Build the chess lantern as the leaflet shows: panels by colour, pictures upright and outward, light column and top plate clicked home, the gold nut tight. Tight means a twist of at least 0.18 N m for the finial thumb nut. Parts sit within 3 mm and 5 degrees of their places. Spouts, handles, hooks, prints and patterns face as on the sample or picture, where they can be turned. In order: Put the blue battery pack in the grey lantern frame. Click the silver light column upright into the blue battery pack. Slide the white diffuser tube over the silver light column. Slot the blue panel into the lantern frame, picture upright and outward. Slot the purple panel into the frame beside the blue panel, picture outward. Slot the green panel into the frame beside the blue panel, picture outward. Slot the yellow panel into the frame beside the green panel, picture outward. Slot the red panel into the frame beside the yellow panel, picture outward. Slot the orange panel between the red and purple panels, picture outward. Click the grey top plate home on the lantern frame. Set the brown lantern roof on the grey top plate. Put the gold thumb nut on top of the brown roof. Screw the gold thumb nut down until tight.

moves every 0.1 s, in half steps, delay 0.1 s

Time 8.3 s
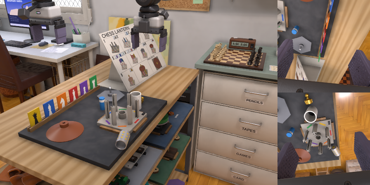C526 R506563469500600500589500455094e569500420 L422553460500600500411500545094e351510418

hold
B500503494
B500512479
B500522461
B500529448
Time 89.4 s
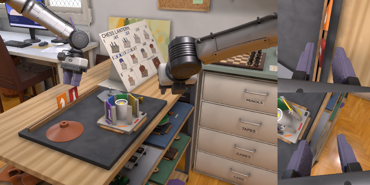C526 R521580420494574567600500509044e591509360 L427604483481591463411500546028e378507481

L500518500
L500510500501500502500
Le506498505
hold
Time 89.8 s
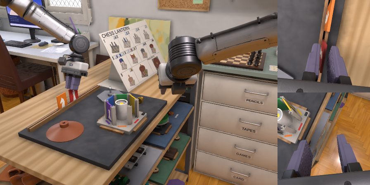C526 R521580420494574567600500509044e591509360 L427608482480591463411500546016e380509480

L499498502
L499500502500500500484
L500500500
hold
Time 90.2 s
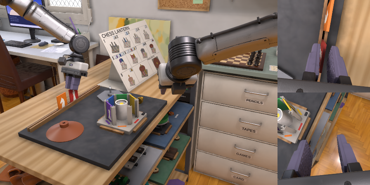C526 R521580420494574567600500509044e591509360 L427608483480591463411499546016e381509481

hold
hold
hold
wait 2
L500490500
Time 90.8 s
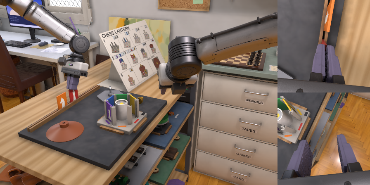C526 R521580420494574567600500509044e591509360 L427608483480591463411500546003e381509481

L500476500
L502454501
L508438498
L523436487
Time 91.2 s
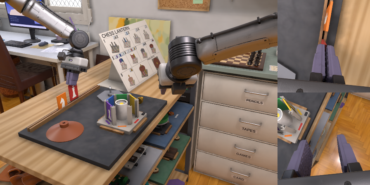C526 R521580420494574567600500509044e591509360 L427601483480591463411499546003e379506482

L541444471
L564456456
L578466448
L589470440
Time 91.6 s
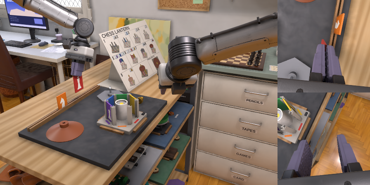C526 R521580420494574567600500509044e591509360 L437590476480591463411499547003e378503483

L593472439e553528509
L594472439500498500500e561530509
L593474439e566534505
L592478437e571540502
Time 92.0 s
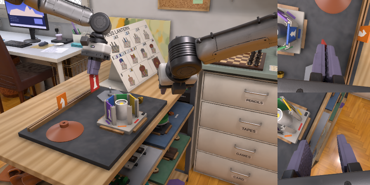C526 R521580420494574567600500509044e591509360 L456584463480591463411499546003e389509485

L592484437e579540498
L594490439499500498500
L591498442
L580502447
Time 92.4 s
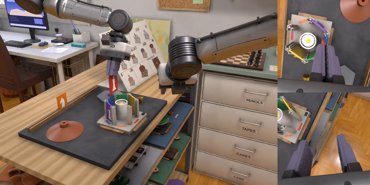C526 R521580420494574567600500509044e591509360 L476581450480591463411500546003e405517484

L568504455
L550502466
L537502477
L521502486
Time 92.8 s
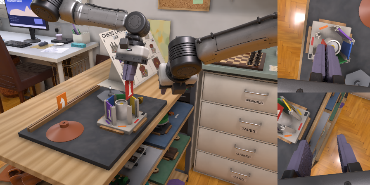C526 R521580420494574567600500509044e591509360 L488582441481591463411500546003e419524480

L509502495
hold
L500500500
hold
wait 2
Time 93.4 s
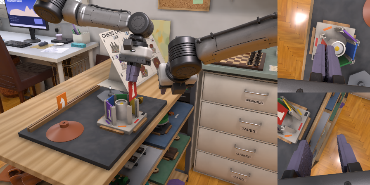C526 R521580420494574567600500509044e591509360 L490582440481591463411500546003e422525479

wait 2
L500506500
L500512500
L500518500
L500520500
L500522500
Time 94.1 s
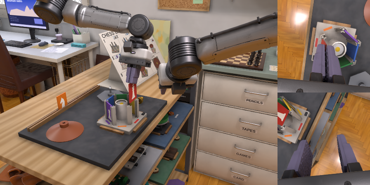C526 R521580420494574567600500509044e591509360 L491584440481591463411500546003e422526479

L499526498
L499538498
L500550500
L500556500
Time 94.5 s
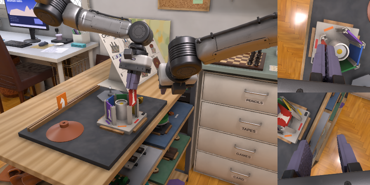C526 R521580420494574567600500509044e591509360 L490590440481591463411500546003e423527477

L500554500
L500542500e512508490
L500530500
L500518500
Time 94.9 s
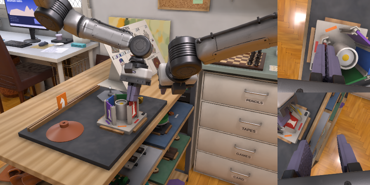C526 R521580420494574567600500509044e591509360 L490601440481591463411500546003e425530473

L500510500500500500511
hold
hold
hold
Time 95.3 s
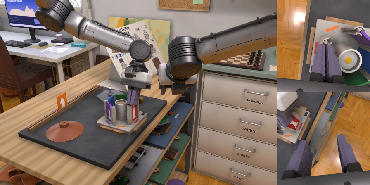C526 R521580420494574567600500509044e591509360 L490604440481591463411500546003e425531473

hold
L500500500
hold
hold
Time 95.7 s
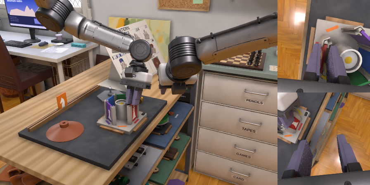C526 R521580420494574567600500509044e591509360 L491604440481591463411500546014e425531473

hold
L500490500
L500478500
L499460502
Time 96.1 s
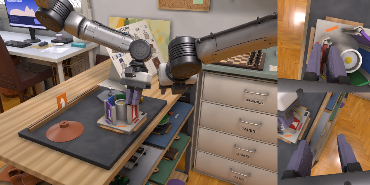C526 R521580420494574567600500509044e591509360 L490603440481591463411500546014e425531473

L491448505500500500530
L474452510
L453468518
L429488527
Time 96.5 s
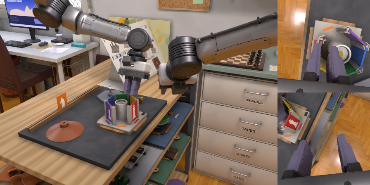C526 R521580420494574567600500509044e591509360 L488594441481591463411500546015e421528476

L412500534
L401508538
L397510539e412462514
L395510540
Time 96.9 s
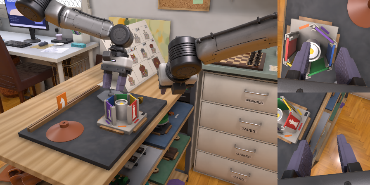C526 R521580420494574567600500509044e591509360 L468593448481591463411500546044e400520480

L395510541
L395512540
L395512540500502500500
L397510541
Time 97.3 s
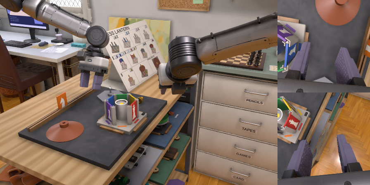C526 R521580420494574567600500509044e591509360 L449595456481591463411500546044e387513481

L401508540
L412508534
L425508529
L444506521
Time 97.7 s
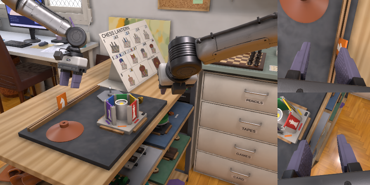C526 R521580420494574567600500509044e591509360 L429597464481591463411500547044e374504480

L461504516
L478502509
L491502505
hold
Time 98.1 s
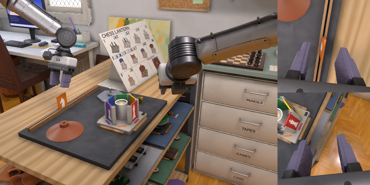C526 R521580420494574567600500509044e591509360 L420598468481591463411500547044e369500479

L500500500
hold
hold
L499508498500500500472
L498518499
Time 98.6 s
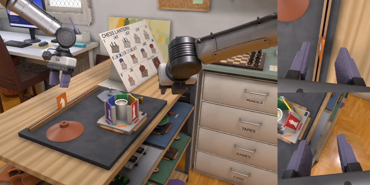C526 R521580420494574567600500509044e591509360 L419598468481591463411500547044e369500479

L497530497
L499538498499500502500e519520501
L499536498
L500530500
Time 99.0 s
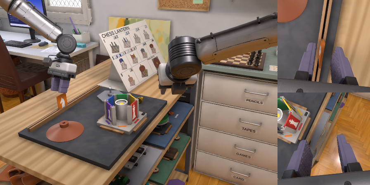C526 R521580420494574567600500509044e591509360 L419605468480590462411500547019e372504478

L498518499
L500508500
L502502501
hold
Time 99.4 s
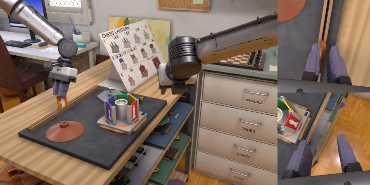C526 R521580420494574567600500509044e591509360 L419608468480590462412499547016e373506478

hold
L500500500500500500484
hold
hold
hold
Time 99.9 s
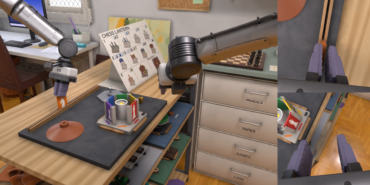C526 R521580420494574567600500509044e591509360 L419608468480590462412499547005e373506478

hold
hold
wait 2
L500490500
L500478500
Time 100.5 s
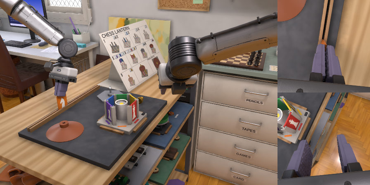C526 R521580420494574567600500509044e591509360 L419608468480590462412499547003e373506478

L500458500
L503442497500502500500
L516436491500510500500
L533444484500518500500
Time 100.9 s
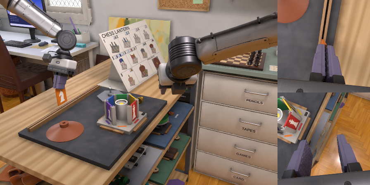C526 R521580420494574567600500509044e591509360 L419598467479591463412499548003e370501479

L552456472500526500500
L564466464500532500500
L573474459500536500500
L578476460498538501500
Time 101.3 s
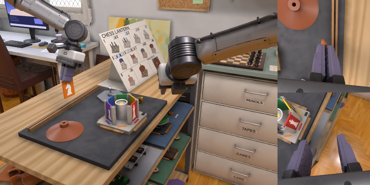C526 R521580420494574567600500509044e591509360 L431589461472591468423499564003e374502481

L579476458498538501500e574540518
L579476458500538500500
L576478461500538500500
L577478458500538500500
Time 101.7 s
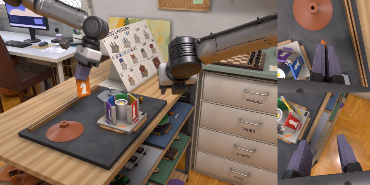C526 R521580420494574567600500509044e591509360 L447584452464590477444499583003e389510484

L578484460500538500500
L578492460500538500500
L576498461500536500500
L574500461499536498500
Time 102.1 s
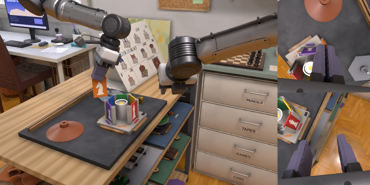C526 R521580420494574567600500509044e591509360 L463581444459590487469499595003e408519484

L565502466499532498500
L556502471500528500500
L542502479500520500500e558506491
L529502485500514500500
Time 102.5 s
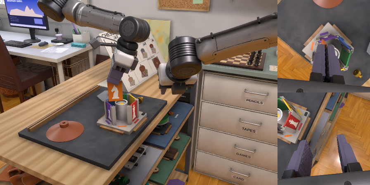C526 R521580420494574567600500509044e591509360 L476582437458590496491500600003e426524481

L515502494
L507500496500504500500
hold
hold
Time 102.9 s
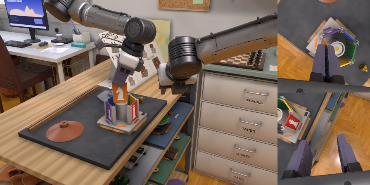C526 R521580420494574567600500509044e591509360 L479582435458591499496499600003e432524480

hold
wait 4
L500508500
L499514498
L499518498
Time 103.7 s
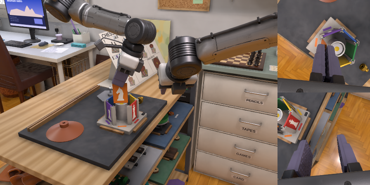C526 R521580420494574567600500509044e591509360 L479583435457591499496500600003e432524479

L499520498
L500522500
L500526500
L500538500
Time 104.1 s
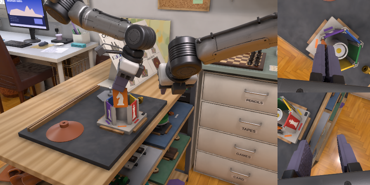C526 R521580420494574567600500509044e591509360 L479588435458591499496499600003e432526478

L500550500
L499556498
L500554500
L500544500
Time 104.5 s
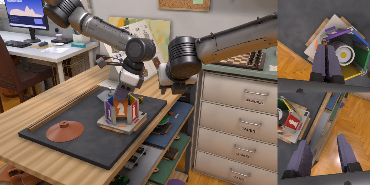C526 R521580420494574567600500509044e591509360 L479598435457590499496499600003e432528475

L500532500
L500518500
L500508500500498500511
hold
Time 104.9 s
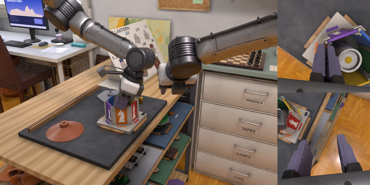C526 R521580420494574567600500509044e591509360 L479604435458591499496500600003e433530472

L500502500
hold
hold
hold
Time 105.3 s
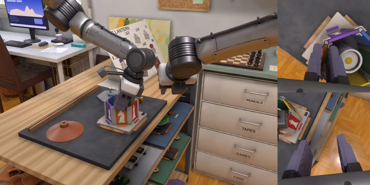C526 R521580420494574567600500509044e591509360 L479604435457590498495499600014e433531472

hold
hold
hold
hold
hold
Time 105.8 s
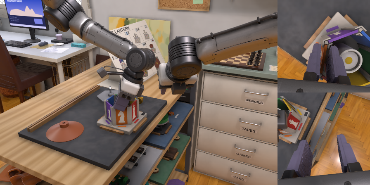C526 R521580420494574567600500509044e591509360 L479604435457590498495499600014e433531472

L500490500
L500476500
L499458502
L498448507499502498538e493478525
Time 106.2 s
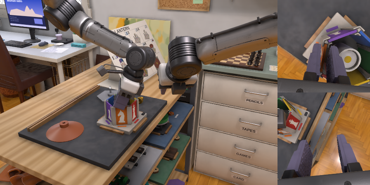C526 R521580420494574567600500509044e591509360 L479602435457590498495499600014e433530473

L493454525498504494500
L489472547500508492500
L484492572499512488500
L480508587499514482500
